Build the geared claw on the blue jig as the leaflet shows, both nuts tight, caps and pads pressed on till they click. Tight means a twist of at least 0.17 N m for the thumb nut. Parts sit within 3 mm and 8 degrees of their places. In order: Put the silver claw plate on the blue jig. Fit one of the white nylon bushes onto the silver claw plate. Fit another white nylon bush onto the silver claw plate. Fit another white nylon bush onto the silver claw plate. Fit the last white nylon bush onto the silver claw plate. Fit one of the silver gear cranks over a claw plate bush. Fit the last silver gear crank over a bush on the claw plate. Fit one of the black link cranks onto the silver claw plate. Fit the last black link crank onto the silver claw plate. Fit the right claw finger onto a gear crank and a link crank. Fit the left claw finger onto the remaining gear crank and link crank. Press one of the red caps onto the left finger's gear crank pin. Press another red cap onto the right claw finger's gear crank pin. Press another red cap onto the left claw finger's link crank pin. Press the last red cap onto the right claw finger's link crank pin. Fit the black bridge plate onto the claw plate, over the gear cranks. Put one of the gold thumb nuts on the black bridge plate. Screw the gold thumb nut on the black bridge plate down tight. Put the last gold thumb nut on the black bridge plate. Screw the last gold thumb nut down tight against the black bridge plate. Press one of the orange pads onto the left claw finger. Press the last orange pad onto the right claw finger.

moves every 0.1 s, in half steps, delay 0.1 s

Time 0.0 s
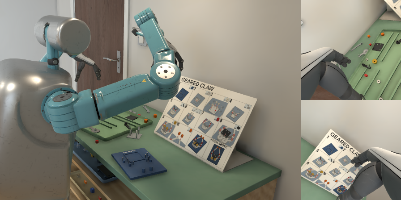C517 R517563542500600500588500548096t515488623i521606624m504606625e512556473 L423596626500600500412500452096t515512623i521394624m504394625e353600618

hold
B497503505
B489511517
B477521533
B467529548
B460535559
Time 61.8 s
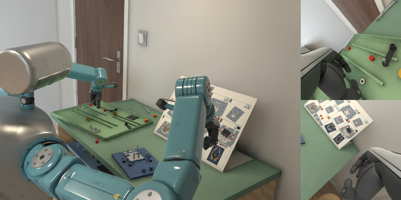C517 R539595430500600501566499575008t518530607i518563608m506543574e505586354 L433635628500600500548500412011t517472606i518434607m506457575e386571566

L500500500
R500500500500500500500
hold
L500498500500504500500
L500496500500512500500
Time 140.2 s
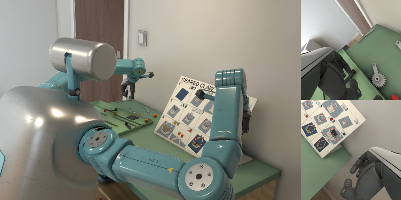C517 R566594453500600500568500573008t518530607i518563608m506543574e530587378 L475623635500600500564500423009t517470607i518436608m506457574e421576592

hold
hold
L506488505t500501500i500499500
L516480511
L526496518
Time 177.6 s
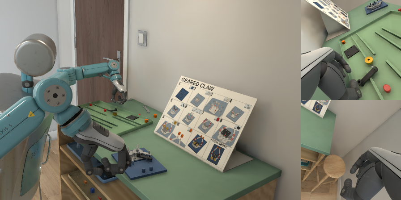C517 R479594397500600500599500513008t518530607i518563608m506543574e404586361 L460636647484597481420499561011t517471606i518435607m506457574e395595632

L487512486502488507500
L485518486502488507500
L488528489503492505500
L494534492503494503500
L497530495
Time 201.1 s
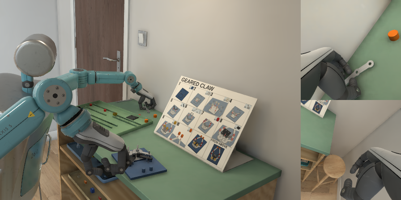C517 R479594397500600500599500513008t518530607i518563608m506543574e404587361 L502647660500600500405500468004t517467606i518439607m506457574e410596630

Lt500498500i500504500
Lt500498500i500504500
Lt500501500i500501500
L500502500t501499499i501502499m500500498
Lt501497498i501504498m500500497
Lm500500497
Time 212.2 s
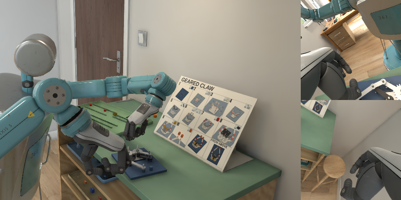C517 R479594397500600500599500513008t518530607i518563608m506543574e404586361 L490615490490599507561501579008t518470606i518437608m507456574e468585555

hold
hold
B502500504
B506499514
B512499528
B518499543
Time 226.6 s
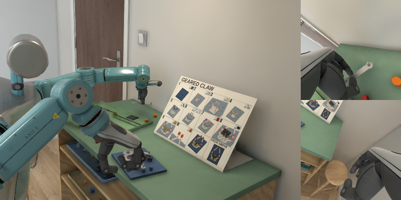C517 R487594400500600500596500527008t518530607i518563608m506543574e417586355 L494631638500600500516500401002t518466607i518443608m507455563e425589606

hold
hold
L497490481500508500500
L492484460500516500500
L486482434497524501500
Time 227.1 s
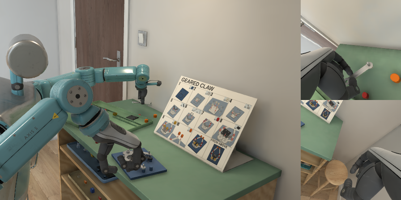C517 R487594400500600500596500527008t518530607i518563608m506543574e417586355 L494630635500600500512500401002t518466607i518443608m507455563e424589607

L483488413497530501500
L483494398497534501500
L483498392495536502500e483498510
L482498389495538502500e489496506
L485500388495538502500e497494501
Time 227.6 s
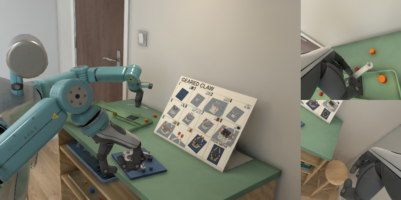C517 R487594400500600500596500527008t518530607i518563608m506543574e417586355 L490627611499600498483498401002t518466607i518443608m507455563e418589611

L489500388495538502500
L492500387495538502500
L496500388496538500500
L498500389496538500500
L502500389496538500500e533492477
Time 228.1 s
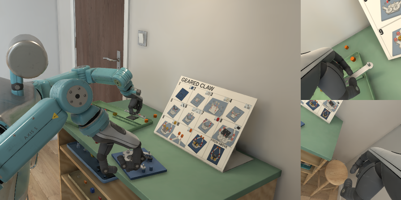C517 R487594400500600500596500527008t518530607i518563608m506543574e417587355 L487627582498600496451496413002t518466607i518443608m507455563e420588610

L507502388496538500500e537490472
L512500391494538500500e542492465
L516500392494538500500e544496462
L518500393496538500500e545496458
L522500392496538498500e547498452
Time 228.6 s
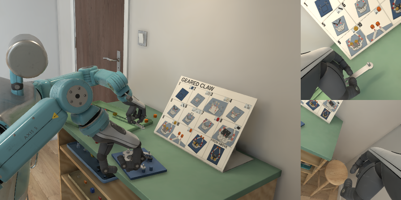C517 R487594400500600500596500527008t518530607i518563608m506543574e417586355 L490627553496600494424493435002t518466607i518443608m507455563e430586601

L527500392494538498500e547500448
L528500393494538498500e544500445
L530500394494538498500e541500441
L535500393494536498500
L537504394494536498500
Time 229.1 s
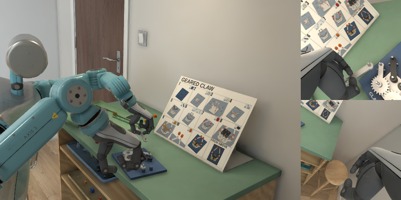C517 R486594400501600500596500527008t518530607i518563608m506543574e417586355 L497627525495600492407492465002t518466607i518443608m507455563e442586587

L538508397495536496500
L536516407495534496500
L530524421495530496500e521516453
L519534454495520496500e512518475
L509538482496510498500e504520495
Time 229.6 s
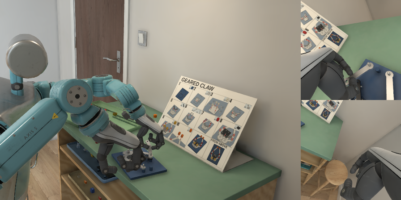C517 R487595400500600500596500527008t518530607i518563608m506543574e417586355 L505631500494599490400493494002t518466607i518443608m507455563e451589571

L503526499
hold
hold
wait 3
L501502503
hold
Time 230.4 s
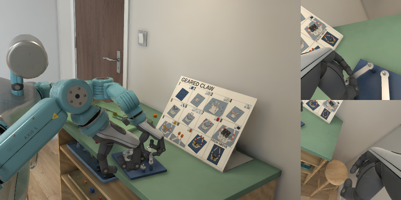C517 R487594400500600500596500527008t518530607i518563608m506543574e417587355 L506636499494599489400494497002t518466607i519443608m507455563e451592570

hold
hold
L502500501492500503500
L503500499485500505500
L502502501486500503500
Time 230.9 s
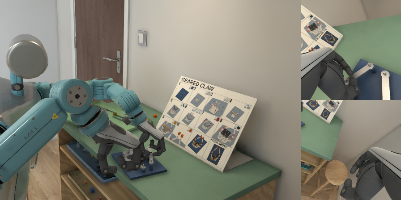C517 R487594400500600500596500527008t518530607i518563608m506543574e417587355 L506636500493599485400492497002t518466607i519443608m507455563e451592571

L500504500493500501500
L500508500
L501510498
L500508500
hold
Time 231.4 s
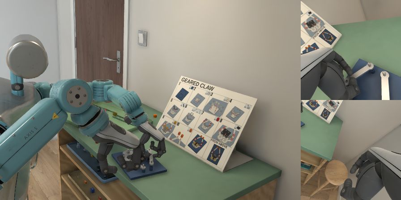C517 R487594400500600500596500527008t518530607i518563608m506543574e417587355 L506637499491598480400491497002t518466607i519443608m507455563e451595573

hold
hold
L500504500
L500510500497498501500
L500514500
L502514501500500500500
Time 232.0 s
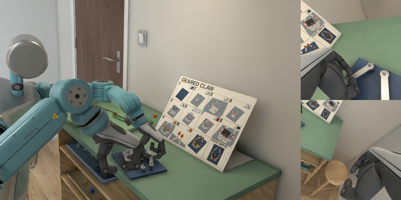C517 R487594400500600500596500527008t518530607i518563608m506543574e417587355 L506639499491597479401490497002t517466607i519443608m507455563e451596573

hold
L500504500
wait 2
L500502500t500495498i501505497
L500500500t499500500i500501500
Lt500501500i500499500
Lt500502500i500498500
Lt500503500i500497500
L500496500t500504500i499496500m500500501
L500482500t500502500i499495500m500501505
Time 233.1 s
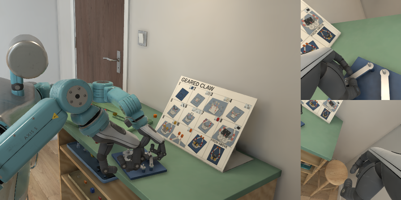C517 R487594400500600500596500527008t518530607i518563608m506543574e417587355 L506640499491598480401490497004t517468607i519442608m507455563e451597573

L500466500m500502507
L500454500m500502508
L501448498m499500506
L500454500
L500466500m500500502e499476497
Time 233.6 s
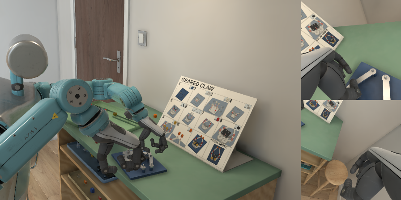C517 R487594400500600500596500527008t518530607i518563608m506543574e417587355 L507631499491598480401491497008t517470607i518437608m507457572e451592573

L500482500m500500502
hold
hold
L500500500
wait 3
Lt501503504i499496506
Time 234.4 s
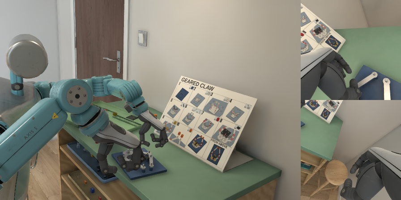C517 R487594400500600500596500527008t518530607i518563608m506543574e417586355 L506627499491598480400491497008t517470607i518437608m506457574e451589572

Lt500514514i497483515
Lt500527517i497468516
Lt500535512i499465508
Lt499528503
Lt497516499i501490498
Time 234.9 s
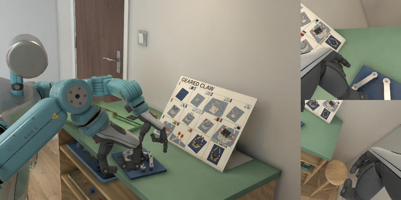C517 R487594400500600500596500527008t518530607i518563608m506543574e417586355 L506627499491598480400491497058t518502625i514399625m506457574e451589572

Lt498507498
hold
L501498503t499497501i500503501
L499490519501504498500t500491502i500508502
L496482542502506496500t500486501i500512501
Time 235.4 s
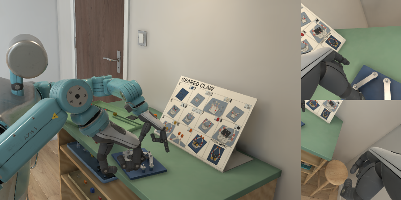C517 R487594400500600500596500527008t518530607i518563608m506543574e417586355 L507626500491598480400491497069t515510624i515397625m506457574e451589572

L492484568503510497500t500488500i500511500
L490490589503512497500t500490500
L488494603503512497500t500490500i500508499e452504582
L487496611503514497500t500487500i500512500e442502584
L486498613504514495500i500512500
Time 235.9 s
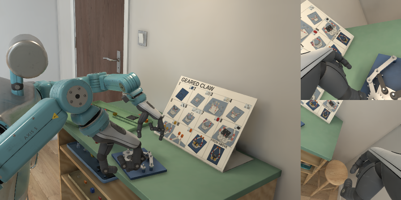C517 R487594400500600500596500527008t518530607i518563608m506543574e417586355 L504623521493598483400494506042t515492625i515414625m506457574e443590588

L488500614504514495500t500490500i500512500
L488500614503514497500t500491500i500512500
L488500614505514498500t500491500i500510500
L489500612505514498500t500492500i500505500
L489500612503514497500t500496500i500503500
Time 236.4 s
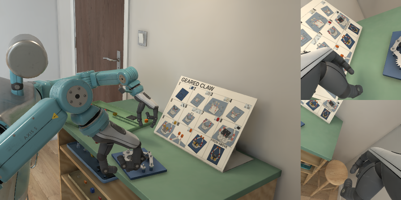C517 R487594400500600500596500527008t518530607i518563608m506543574e417586355 L501623548495599487402497518019t515478625i515431626m506457574e426593606

L486500613503514497500t500500499e442502537
L486500613506514496500t501493498i501510498m500500499e447498530
L488500614506514496500t500498500i500501500m500499500
L488500614505516498500t500494499i500506498m500500499
L488500614505516498500t499502501i499496501m500500501
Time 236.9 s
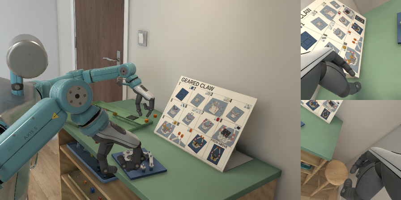C517 R486594400501600500596499527008t518530607i518563608m506543574e417587355 L498623581497600492405500532009t516471624i516437625m506456574e412594614

L487500611505514498500
L487500611505514498500
L488502614505514498500
L488506614505514498500e503492497
L488510609505514498500
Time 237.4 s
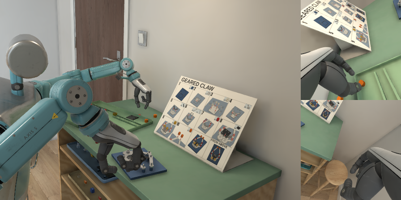C517 R487594400500600500596500527008t518530607i518563608m506543574e417587355 L495623611499600495410501544012t515473624i515434626m506456575e407595616

L489518601508514497500
L491530585507512499500
L495536556504508500500
L498536527503506499500
L498526510
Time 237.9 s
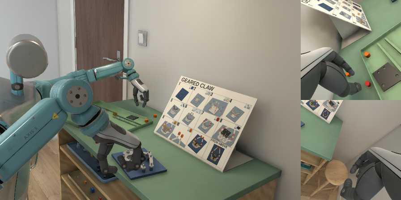C517 R487594400500600500596500527008t518530607i518563608m506543574e417586355 L492630632500600499415501553012t515473625i515434626m506456575e413594614

hold
hold
hold
hold
L499512491502500501500
L496526483
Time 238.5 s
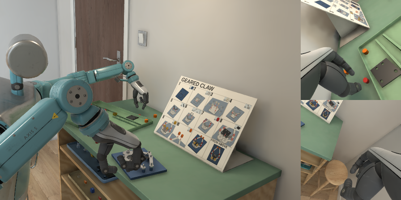C517 R487594400500600500596500527008t518530607i518563608m506543574e417586355 L492632633500600500416501554012t515473625i515434626m506456575e413596614

L494538487
L498540495
L501536498
L501526498
L500514500
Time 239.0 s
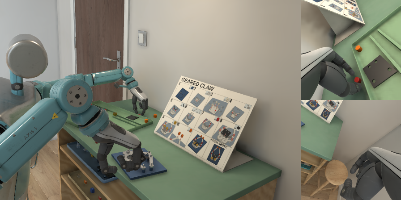C517 R487594400500600500596500527008t518530607i518563608m506543574e417586355 L492641630500600500416500554012t515473625i515434626m506456575e410600615

hold
hold
Lt500494500i500506500
L500500500
Lt500494500i500507500
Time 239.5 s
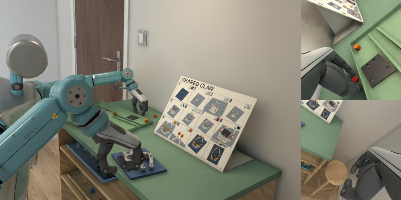C517 R487594400500600500596500527008t518530607i518563608m506543574e417586355 L492642630500600500416500554009t515470625i515436626m506456575e410600615

Lt500495500i501507500
Lt500495500i501507500
Lt500497499i501505498m500500499
Lt501493497i502509496m500500497
Lt501488496i502512495
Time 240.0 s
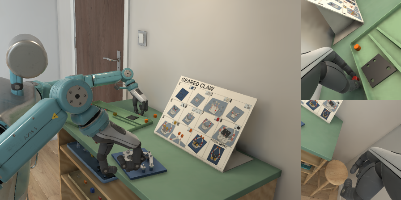C517 R487594400500600500596500527008t518530607i518563608m506543574e417586355 L492642630500600500416500554003t515467625i516442626m506456574e410600615

Lt502487496m500500497
Lm500500497
Lm500500497
Lm500500497
Lm500500497
L500496500
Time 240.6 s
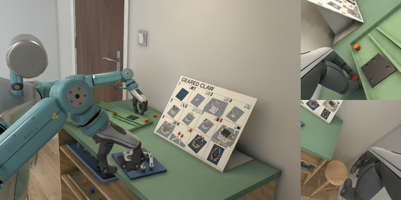C517 R487594400500600500596500527008t518530607i518563608m506543574e417586355 L492642630500600500416500554002t515466624i516443625m506456569e410600615

L500484500m500500497
L500468500
L500450500m500500497
L500438500
L500440500
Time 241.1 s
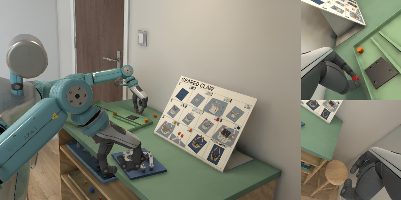C517 R487594400500600500596500527008t518530607i518563608m506543574e417586355 L492636630500600500416500554002t515466624i516442625m506456565e410598615

L500450500m500499498
L500470500
hold
hold
hold
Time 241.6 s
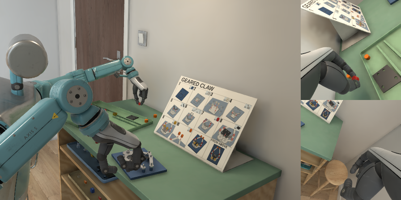C517 R487594400500600500596500527008t518530607i518563608m506543574e417586355 L492626630500600500416500554002t515466624i516442625m506455563e412594614

B501498505
B502491519
B504483537
B506478549
B506477551
B505481542
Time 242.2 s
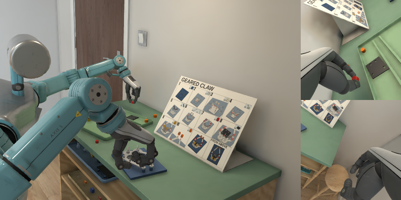C517 R496594407500600500593500536008t518530607i518563608m506543574e431586356 L479626637500600500411500545002t515466624i516442625m506455562e402594614

B503488525
hold
hold
hold
hold
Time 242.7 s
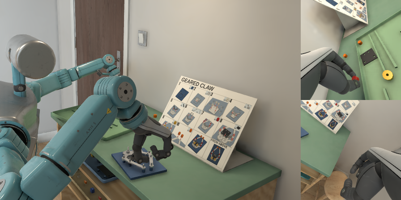C517 R504594414500600500590500544008t518530607i518563608m506543574e444586357 L468626642500600500407500538002t515466624i516442625m506455562e393594612

hold
L506490480
L512482458
L519484432
L524490413
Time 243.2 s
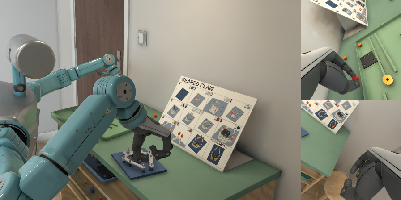C517 R504594414500600500590500544008t518530607i518563608m506543574e444586357 L469625639500600500408500538002t515466624i516442625m506455562e391594612

L528494397500502500500
L531496392
L532498390e503500499
L533500388e511494498
L531500387498502499500e522498495
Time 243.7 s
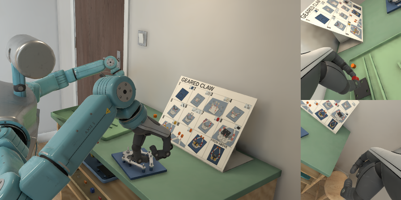C517 R504594414500600500590500544008t518530607i518563608m506543574e444587357 L476623614500600501408499539002t515466624i516442625m506455562e389596613

L531498387e531502491
L530500389497502501500e540500490
L533500388
L533500388
L532500390
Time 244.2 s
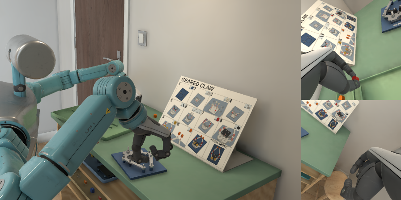C517 R504595414500600500590500544008t518530607i518563608m506543574e444587357 L485623582500600500408500540002t515466624i516442625m506455562e398595610

L530500389500502500500t503487496
L530500389
L533500388e565490461
L533500388e567488455
L532500390498502499500e565490449
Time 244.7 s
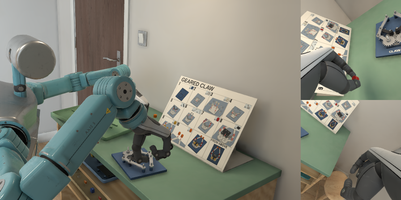C517 R504594414500600500590500544008t518530607i518563608m506543574e444587357 L493622553499600501409499540002t516466624i516442625m506455562e414594602

L530502389e567492443
L530504389e563492438
L532508390
L530516401
L523526415501502498500
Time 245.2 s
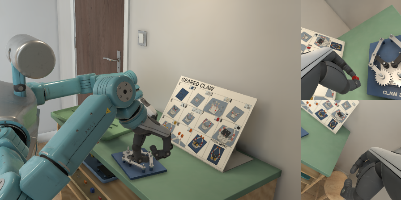C517 R504594414500600500590500544008t518530607i518563608m506543574e444586357 L501623524499600500409499541002t516466624i516442625m506455562e432592586

L513536449
L504540479t501488496
L502528497498500499500
hold
hold
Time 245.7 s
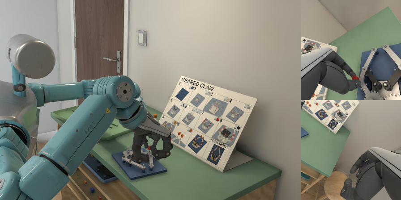C517 R504594414500600500590500544008t518530607i518563608m506543574e444586357 L505631512500600501409499542002t517465624i516442625m506455562e438595578

hold
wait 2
L498500499
hold
Lt500488496
hold
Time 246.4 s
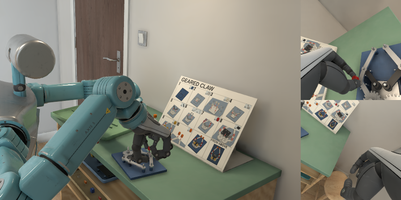C517 R504594414500600500590500544008t518530607i518563608m506543574e443586357 L505631511500600500409500542002t517465624i516442625m506455562e438596578

hold
L500502500
L500504500
L500508500
L500510500
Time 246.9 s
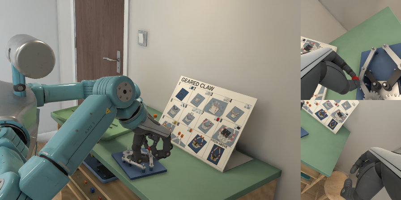C517 R504594414500600500590500544008t518530607i518563608m506543574e443586357 L505632512500600500409500542002t515465624i516442625m506455562e438596578

hold
hold
hold
L500504500t501485495i502514495
L500508500t502478491i504521491m500500501
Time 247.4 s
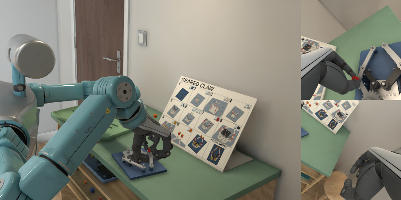C517 R504594414500600500590500544008t518530607i518563608m506543574e443586357 L505633512500600500409500542002t515465624i516442626m506455562e438597578

L500510500t502476490i504523490
L500510500t503476490
L500508500i504524490
L500508500i502524489m500500499
L500508500
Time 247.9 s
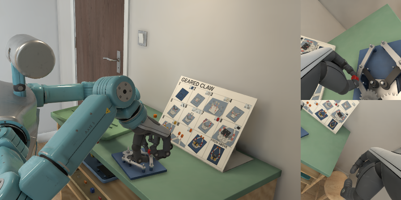C517 R504594414500600500590500544008t518530607i518563608m506543574e444586357 L505635512500600500409500542000t513464623i518442626m506455563e437598578

hold
Lt506477490
hold
hold
L500504500
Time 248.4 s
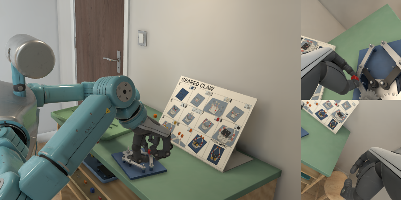C517 R504594414500600500590500544008t518530607i518563608m506543574e444586357 L505635511500600500409500542000t514464623i518443626m507455562e437598578

hold
L500502500
L500500500
Lt507477491
hold
hold
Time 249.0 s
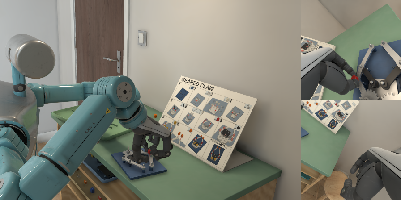C517 R504594414500600500590500544008t518530607i518563608m506543574e444586357 L505635512500600500409500542000t515464624i518443626m507455562e437598578

hold
Lt504483494i501516494
Lt501495499i500505499
L500500500t500501500i500499500
Lt500501500i501499500
